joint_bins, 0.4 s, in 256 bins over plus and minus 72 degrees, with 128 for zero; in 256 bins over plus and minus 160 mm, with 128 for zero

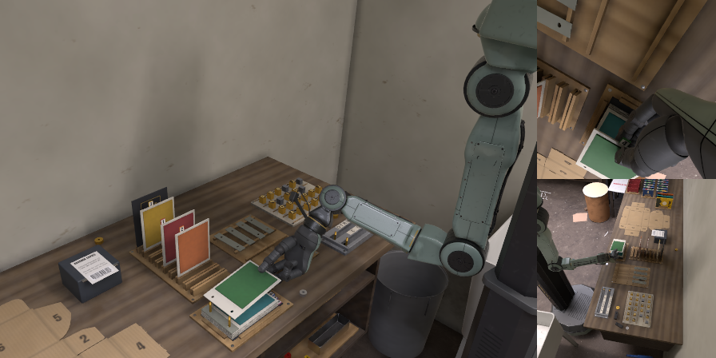R joints -26 -9 110 41 -83 114, 374 350 86, -5 99 -13, 1 -13 -99, 0, tips 19 46 149, 30 65 150, 8 65 150, -14 52 67. Torso joints 756. Base. Camera -426 928 899, 71 -52 -48, -57 -82 3

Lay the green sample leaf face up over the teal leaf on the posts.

126 128 125 128 131 127 0 128 128 128 128 128 128 128 128 128 128 128 128 128 128 128 128
